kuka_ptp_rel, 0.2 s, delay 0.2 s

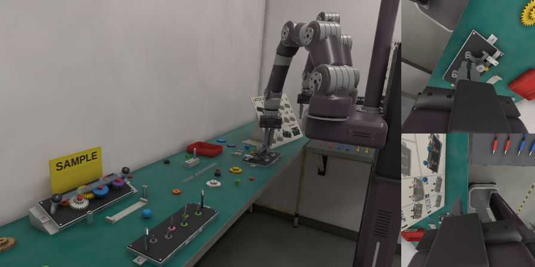R joints 56 30 6 126 -1 18 24, 238 -452 177, 0 0 -100, -98 -18 0, 31. L joints -47 29 41 88 0 22 160, 318 -86 101, 0 0 -100, 92 39 0, 9. Torso joints 779. Base. Camera -49 1174 450, 48 -84 -24, -86 -51 4

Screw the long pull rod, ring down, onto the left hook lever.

L: PTP_REL {A1 -0.12, A2 0.61, A3 0.07, A4 -0.42, A5 -0.01, A6 -0.26, A7 0.13}
L: GRIP(5.5)
